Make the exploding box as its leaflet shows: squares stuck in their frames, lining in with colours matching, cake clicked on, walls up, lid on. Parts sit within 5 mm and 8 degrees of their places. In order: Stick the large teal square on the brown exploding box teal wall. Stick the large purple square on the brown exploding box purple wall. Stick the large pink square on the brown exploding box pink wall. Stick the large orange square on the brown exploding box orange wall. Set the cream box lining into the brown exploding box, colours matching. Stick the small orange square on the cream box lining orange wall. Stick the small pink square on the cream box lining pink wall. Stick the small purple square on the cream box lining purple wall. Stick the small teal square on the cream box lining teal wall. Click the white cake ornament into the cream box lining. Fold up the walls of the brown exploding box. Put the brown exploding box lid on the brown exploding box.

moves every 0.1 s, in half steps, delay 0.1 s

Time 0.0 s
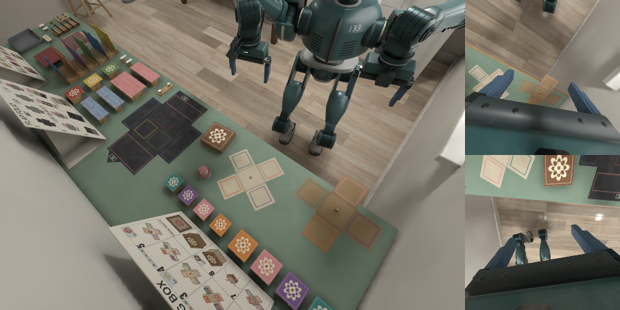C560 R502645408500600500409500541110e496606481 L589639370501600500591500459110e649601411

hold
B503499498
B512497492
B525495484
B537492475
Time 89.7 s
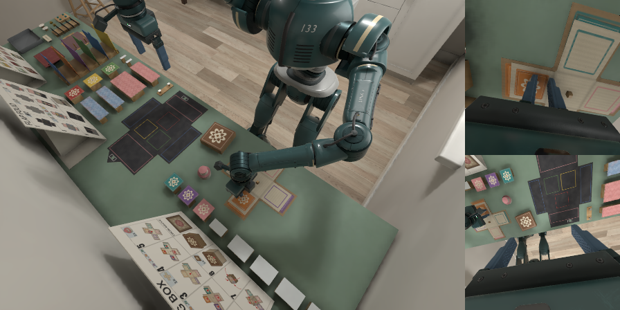C560 R431611395500600500426500567110e448572467 L492707326501600501565499576021e565636331

L506506506
L507508504501500498500
L504506501
L504500501
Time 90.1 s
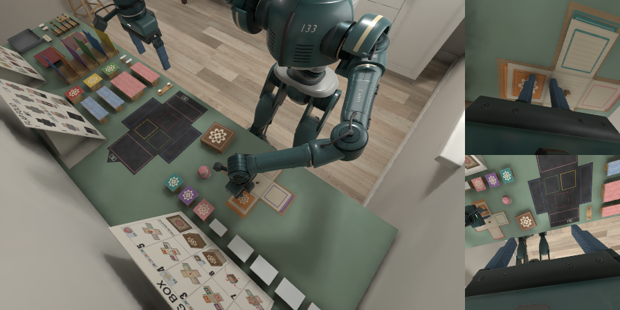C560 R431611395500600500426500567110e448572467 L493707327504600505565494575030e563636331

L503494499
L499492483494498504500
L497492470489500509500
L499500477491500508500
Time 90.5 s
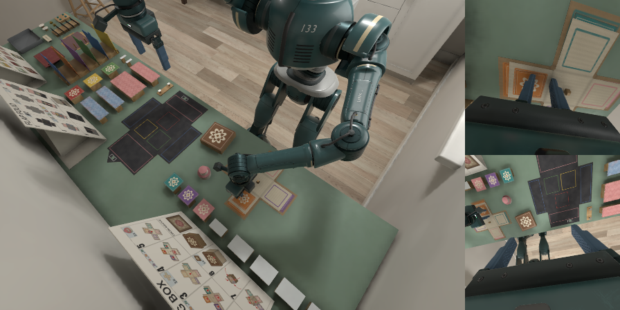C560 R431611395500600500426500567110e448573467 L493706326503600504565495576029e564635331

L499508491
L501514498
L500514500
L499502502
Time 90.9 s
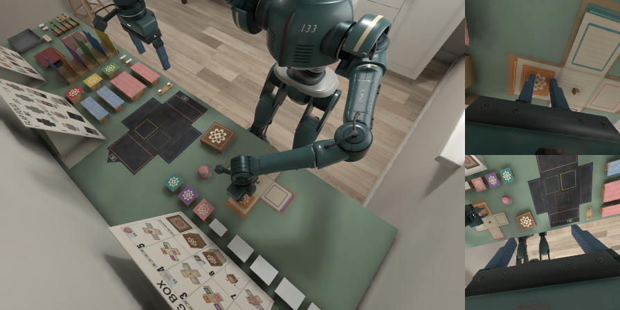C560 R431611395500600500426500567110e448573467 L493708323500600500565500576029e566636330

L500494500
L503490499
L506488496
L514492488
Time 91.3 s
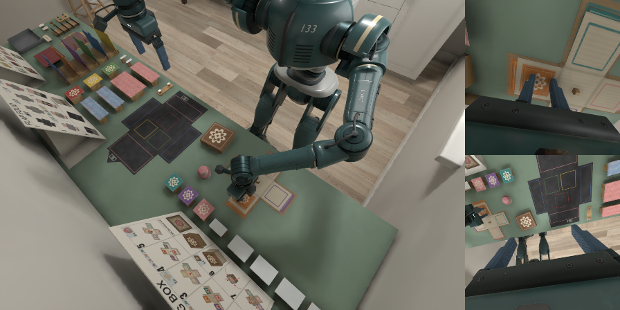C560 R431611395500600500426500567110e448573467 L493707323500600500565500576029e566635330

L521498480
L518506485
L508510496
L500512500
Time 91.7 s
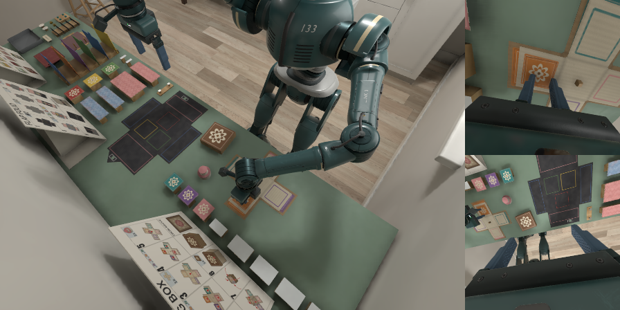C560 R431611395500600500426500567110e448572467 L496706320500600500565500576029e569635329

L498514499
hold
hold
hold
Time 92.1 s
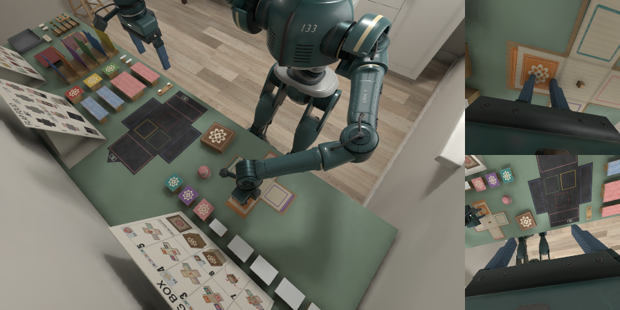C560 R431611396500600500426500567110e448572467 L496708320500600500565500576029e569636329

L496498501497500503505
L492486499494500506500
L479468500486500512500
L465452497477502518500e508468494
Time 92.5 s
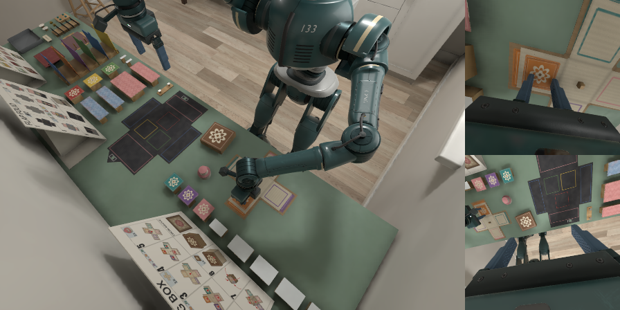C560 R431611395500600500426500567110e448573467 L495706319497600496565505576034e570635329

L449450500474502523500
L437454501471500524500
L425462505470500526500
L415470508470502528500
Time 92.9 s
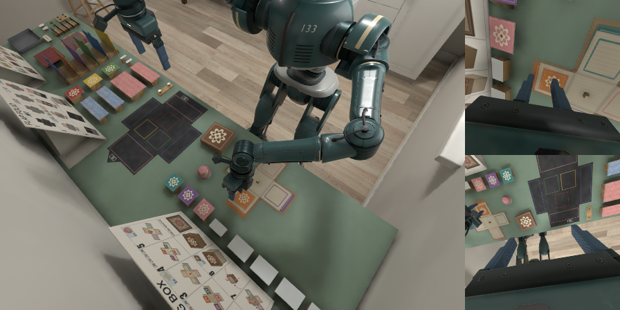C560 R431611395500600500426500567110e448573467 L483696319480595476562531572034e569630328

L414476506470502528500
L419482503470502526500
L432498497473500525500
L449512490476500522500
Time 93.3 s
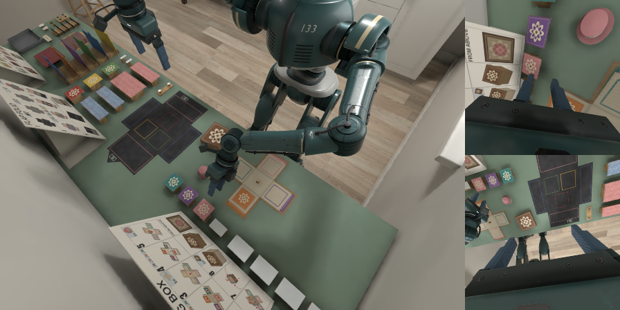C560 R431611395500600500426500567110e448573467 L466691321462582457554557561034e560630332

L468518488482502515500
L482514490489502509500
L493508496494500504500
hold
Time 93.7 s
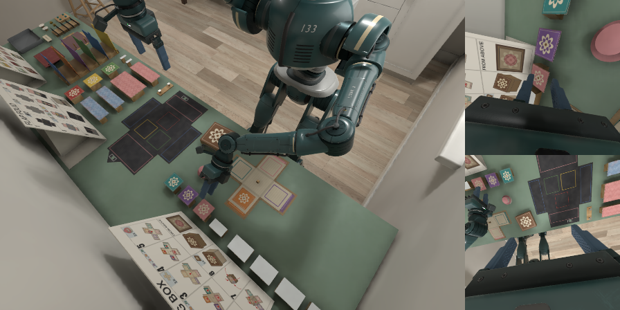C560 R431611395500600500426500567110e448573467 L459694318454572449548569554034e556634334

hold
hold
hold
L495512490
L487522483500498500500
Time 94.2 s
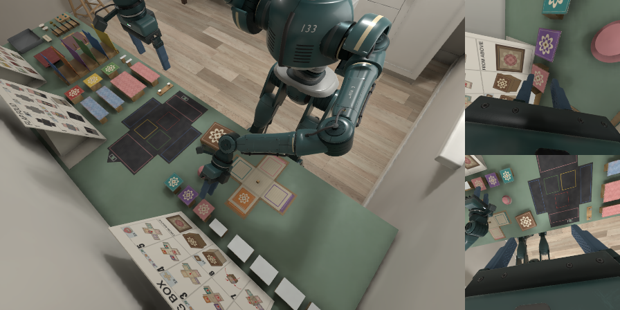C560 R431611395500600500426500567110e448573467 L459695318454572448548569554034e556634334

L483526482
L486522485
L492514491
L497506495499500502490
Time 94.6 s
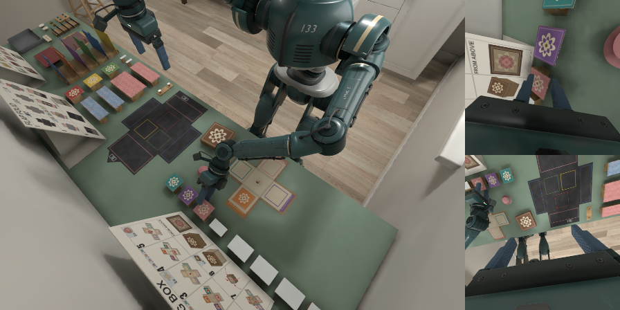C560 R431611395500600500426500567110e448573467 L456700315454572448548569554034e553637336

L500500500
L502498501500500500478
L502496501
L501494498
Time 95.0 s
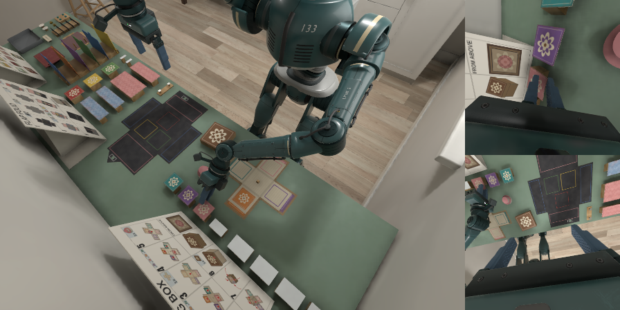C560 R431611396500600500426500567110e448573467 L456700315454572448548569554012e553637337

L501498498500500500488
L500498500
hold
hold
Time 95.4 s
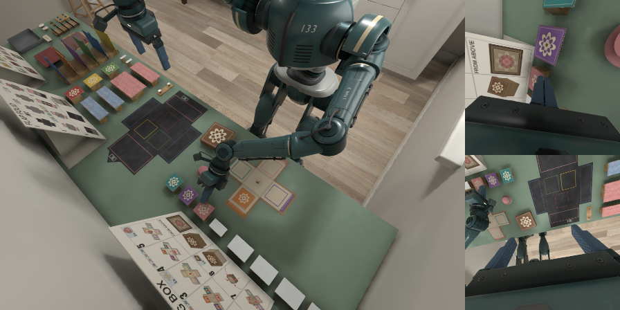C560 R431611395500600500426500567110e448573467 L456699315454572448547569554000e553637336

hold
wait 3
L501498503506500506500
L502496501512500514500
L502494501517500520500
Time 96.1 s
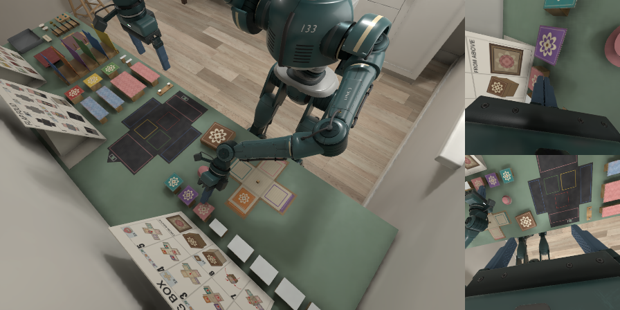C560 R431611395500600500426500567110e448573467 L456699315452572450546569556000e554637336

L503492499519498521500
L503486499514498515500
L503480499508500509500
L502474501501500503500
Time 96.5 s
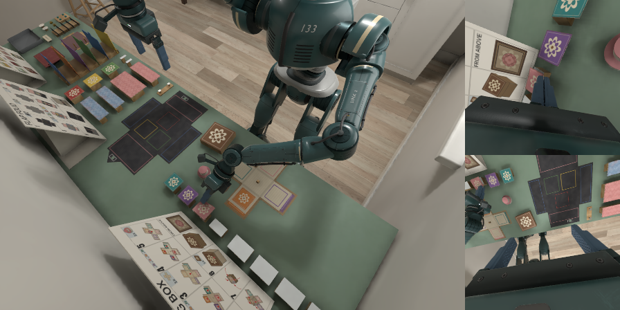C560 R431611395500600500426500567110e448573467 L457697315443570458537568563000e560639333

L501468503497498497500
L505456510491498489500
L512448516488500486500e488456498
L532448531492500487500
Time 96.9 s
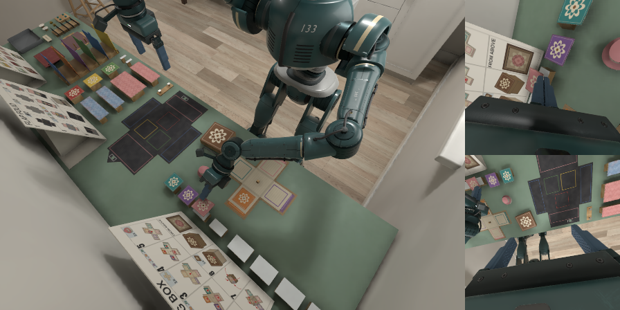C560 R431611395500600500426500567110e448573467 L458689316446571455540569561000e560635332

L559460546499500489500
L581482556501500492500
L592502559502500492500
L598516561502500492500
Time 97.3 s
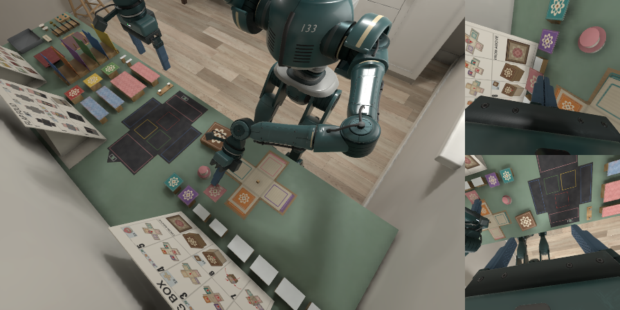C560 R431611395500600500426500567110e448572467 L471682326451574453545567559000e566627329

L599518559503498490500e550496487
L598518561503498490500
L598518561503500490500
L600518562502500492500
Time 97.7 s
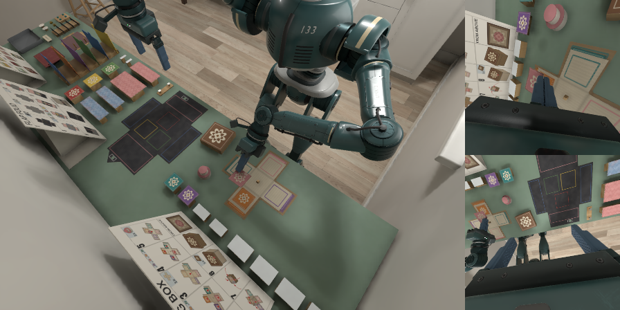C560 R431611395500600500426500567110e448573466 L492685339456577454548563560000e578627326

L598518561501498492500
L589522556501498492500
L577528548502500492500e520516502
L551530531e512510502
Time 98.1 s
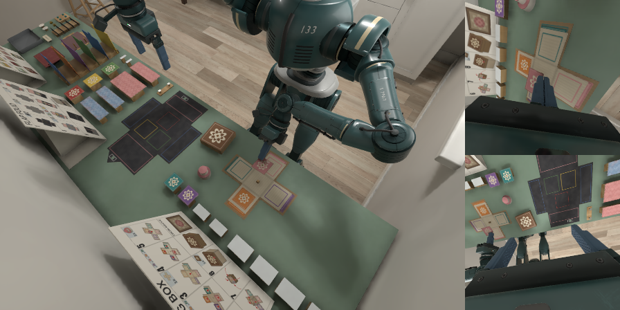C560 R431611395500600500426500567110e448573466 L512690352460580455552560561000e586630325

L525528514e506514502
L507520504501500498500
hold
hold
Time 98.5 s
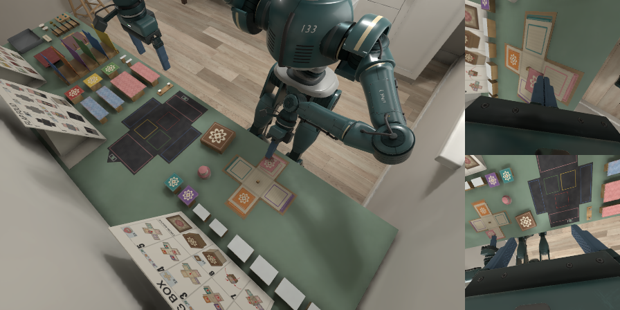C560 R431611395500600500426500567110e448573467 L517694355461581455553559561000e588632326

hold
L500500500
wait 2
L499510497
L497520495
L499522496
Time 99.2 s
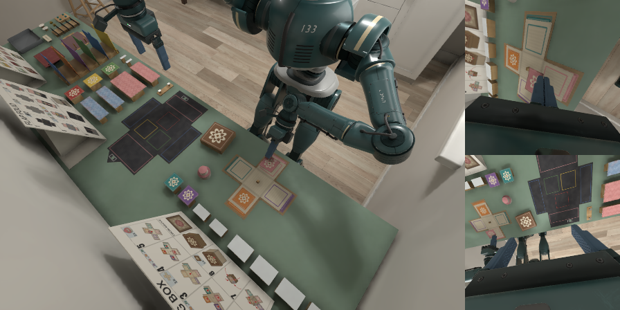C560 R431611395500600500426500567110e448573467 L517695355462581455553559561000e588633326

L501514498
L500506500
hold
L504504506503500497500
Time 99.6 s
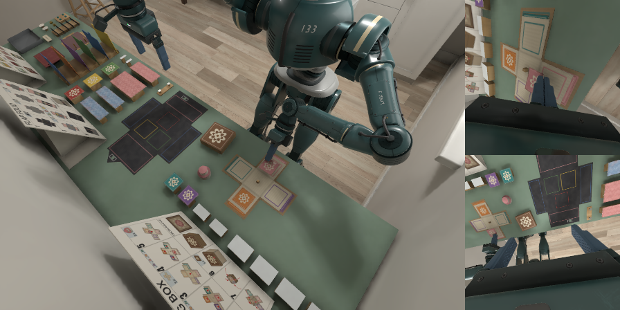C560 R431611395500600500426500567110e448573467 L517698354461581455553559561000e588635326

L508508509506500494500
L509514511509500490500
L510520509514500490500
L508524509514500488500
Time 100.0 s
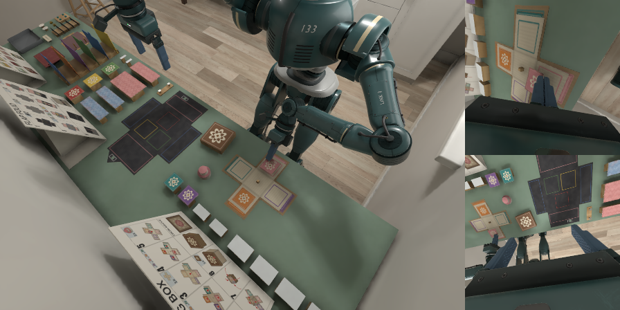C560 R431611395500600500426500567110e448573467 L518700356465584459555554563000e588635326

L506524506514500488500
L503520505511500491500
L502514501508500494500
L500508500
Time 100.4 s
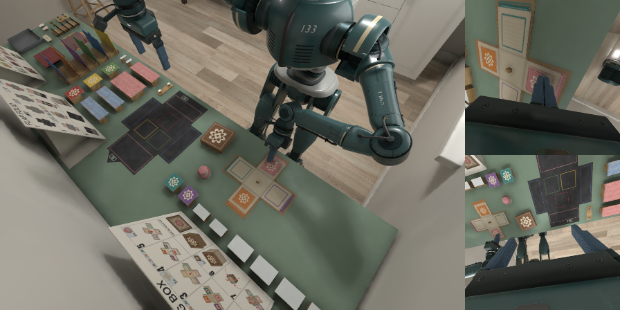C560 R431611395500600500426500567110e448573467 L519705357472590467559543568000e588635326

L500506500503500497512
L497504497507500492500
L494500492513500487500
L496496494516500488500
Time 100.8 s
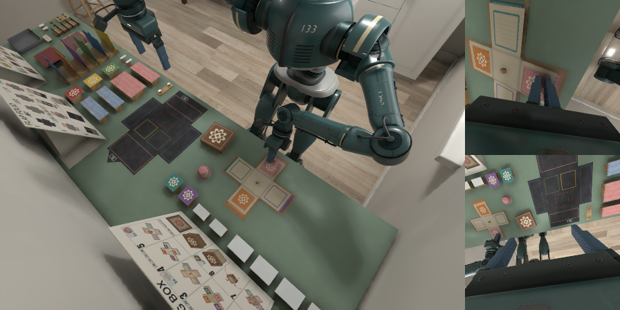C560 R431611395500600500426500567110e448573467 L519706357476593471561538570012e588635326

L500498500517500487503
L501500503517500487500
L499502502517500487503e489490501
L500504500515500486500
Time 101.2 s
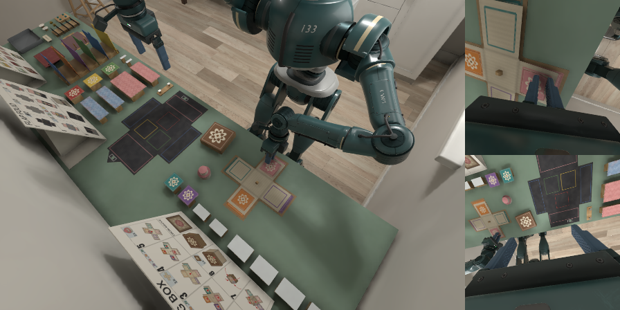C560 R431611395500600500426500567110e448573467 L519706357485597483564523574015e587633326

L502504501515500486503
L503506503517500487500
L501506503518500485500
L503508503518500485500
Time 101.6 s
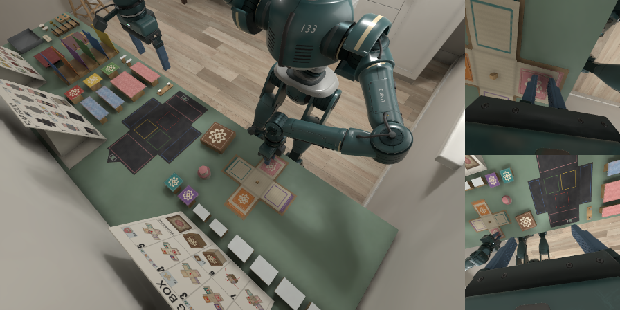C560 R431611395500600500426500567110e448573467 L519707357495600495565507576021e586632326

L504508506514500488508
L506506506509500492500
L506504506
hold
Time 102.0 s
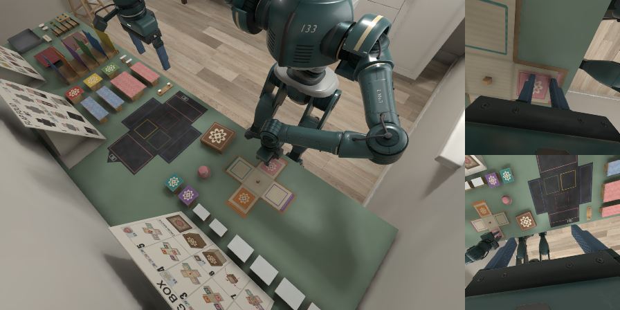C560 R431611395500600500426500567110e448573467 L520708358504600505565494576029e584633326

hold
L504498501
L503492499
L499490483494500504500
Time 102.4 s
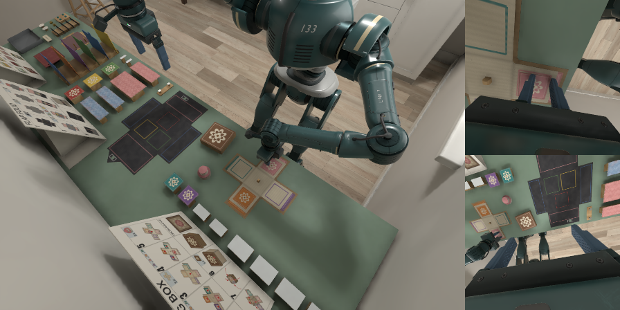C560 R431611395500600500426500567110e448573467 L520708358504600505565493575029e584633326

L497492472489500509500
L499502479491500508500
L499510491
L501514498
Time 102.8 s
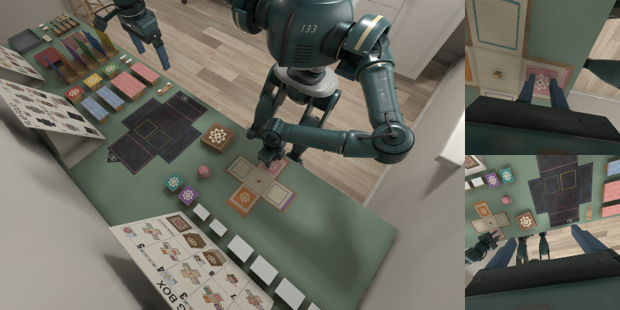C560 R431611395500600500426500567110e448573467 L520706354500600500565500576029e586632326

L500512500
L500502500
L500494500
L503490499
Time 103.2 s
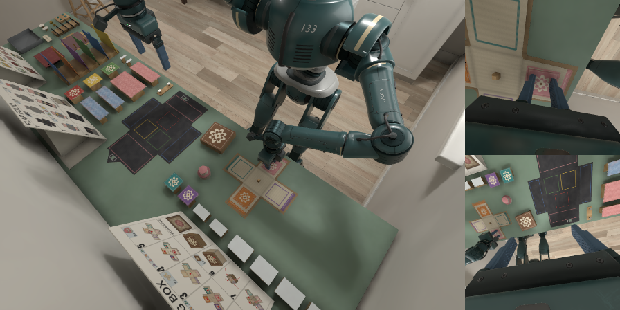C560 R431611395500600500426500567110e448573467 L520708354500600500565500576029e586633326

L506488496
L515494486
L521500480
L517506487
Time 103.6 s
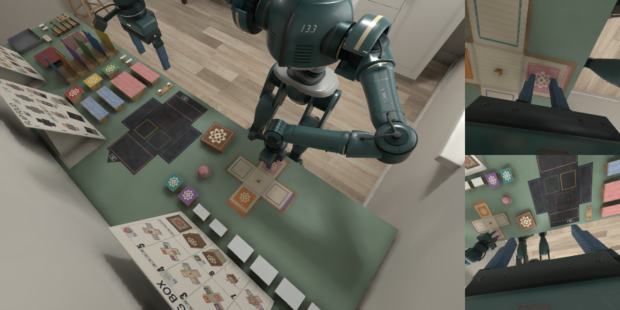C560 R431611395500600500426500567110e448573467 L521706353500600500565500576029e589632325

L508510496
L500512500
L500512500
L500508500
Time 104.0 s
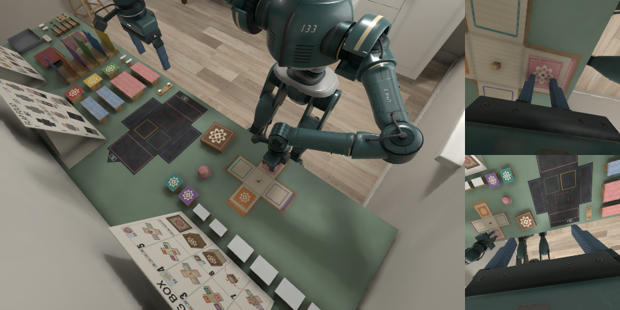C560 R431611395500600500426500567110e448573467 L524708351500600500565500576029e591632326

L500508500
hold
hold
L496496499497500501505e496490499
L487482496494500504500
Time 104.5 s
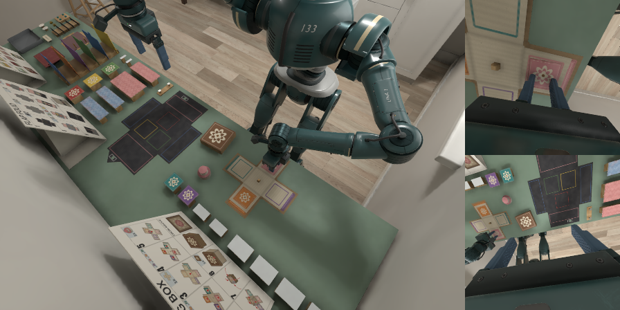C560 R431611395500600500426500567110e448573467 L524708351500600500565500576029e591632326

L465458491488500511500
L443442488482500515500
L419452484480500517500
L398468477479500519500
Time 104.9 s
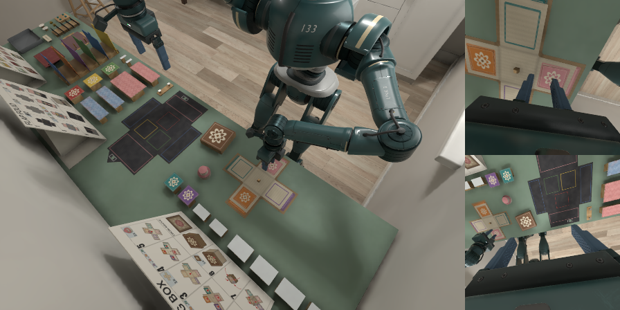C560 R431611395500600500426500567110e448573467 L515699349491599490565513575034e588628325

L388480476479500519500
L385482478479500520500
L387484478479502519500
L385486478479500519500e418496526
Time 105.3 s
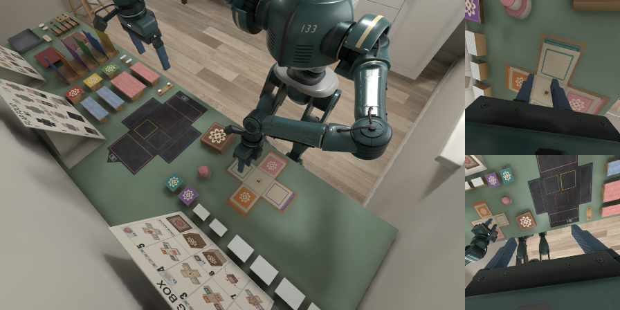C560 R431611395500600500426500567110e448573467 L491695344478594475562533571034e572627327

L383486477477500518500
L386484476477502520500
L388484476479502520500
L390490477479500519500
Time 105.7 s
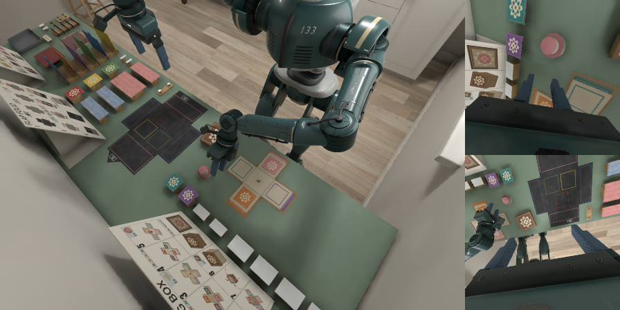C560 R431611395500600500426500567110e448573466 L466691339466586461557552564034e555627334

L399502474479500519500
L416514473480502517500
L445520476485502514500
L472520483491500510500
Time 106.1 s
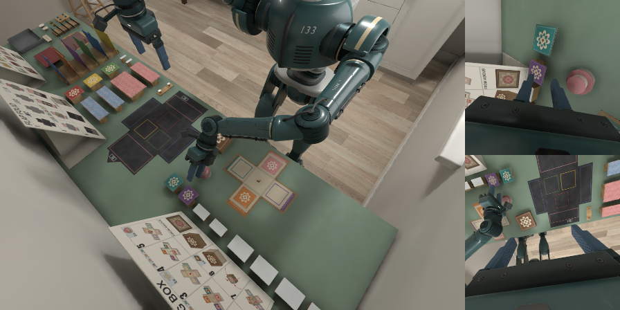C560 R431611395500600500426500567110e448573466 L446692334457575450550566556034e542631343

L490514491
L499506497
hold
hold
hold
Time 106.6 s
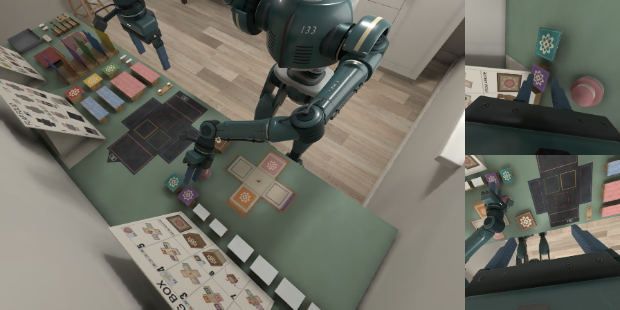C560 R431611395500600500426500567110e448573466 L444695332454572448548569554034e539634345

L492512491
L486522485500502500500
L484526484
L487522483
